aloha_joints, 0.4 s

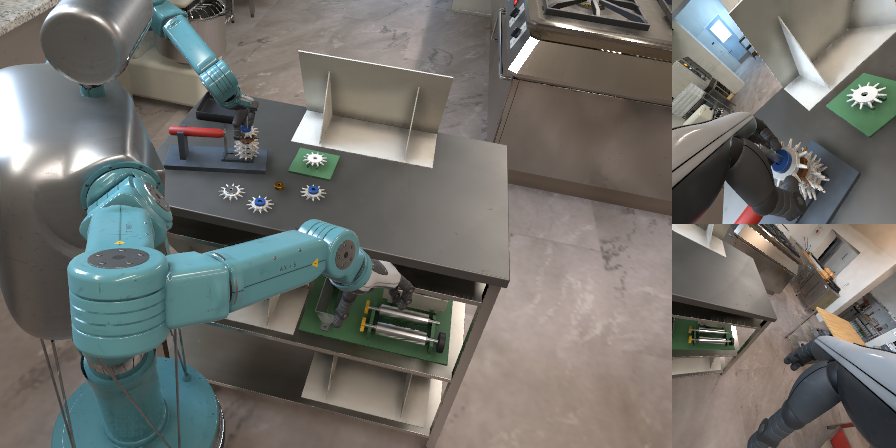R joints 40 120 -39 128 91 -38 28, 386 -442 197, 0 0 -100, 100 0 0, 96, tips 15 -12 123, 21 106 124, 4 106 125. L joints 114 53 -120 131 57 -91 129, 442 280 98, 1 -5 -100, -66 -75 3, 24, tips 16 -20 107, 17 -74 107, 6 -44 69. Torso joints 294. Base. Camera 2 -919 904, 40 64 -66, 88 -46 9
[1.997, 0.931, -2.092, 2.279, 0.993, -1.589, 2.257, 0.25, 0.016, -0.020, 0.107, 0.017, -0.074, 0.107, 0.006, -0.044, 0.069, 0.693, 2.087, -0.683, 2.230, 1.589, -0.663, 0.484, 1.00, 0.015, -0.012, 0.123, 0.021, 0.106, 0.124, 0.004, 0.106, 0.125, 0.294, 0.000, 0.000, 0.000]

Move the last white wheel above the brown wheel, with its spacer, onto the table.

[2.005, 0.933, -2.086, 2.281, 1.003, -1.596, 2.251, 0.10, 0.017, -0.030, 0.104, 0.018, -0.064, 0.104, 0.006, -0.044, 0.064, 0.694, 2.087, -0.684, 2.231, 1.589, -0.663, 0.484, 1.00, 0.015, -0.012, 0.123, 0.021, 0.106, 0.124, 0.004, 0.106, 0.125, 0.294, 0.000, 0.000, 0.000]
